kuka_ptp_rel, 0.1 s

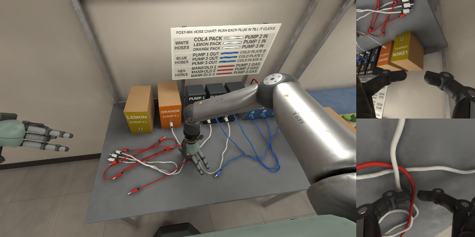R joints 87 18 -126 86 -54 12 -62, 472 -110 18, -20 4 -98, -75 -65 13, 7, tips 0 -15 127, 23 100 131, 0 10 127, -23 98 133. L joints 77 100 -72 124 -51 11 -5, 492 390 333, 55 -39 -74, 57 82 0, 25, tips 0 22 129, 23 -101 130, 0 -21 130, -23 -101 131. Torso joints 814. Base. Camera 133 -8 739, 66 -9 -75, -13 -99 0

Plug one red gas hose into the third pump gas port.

R: PTP_REL {A1 -0.55, A2 -0.17, A3 -0.18, A4 -0.54, A5 0.33, A6 -0.16, A7 -0.24}
R: GRIP(14.7)
L: GRIP(25.0)
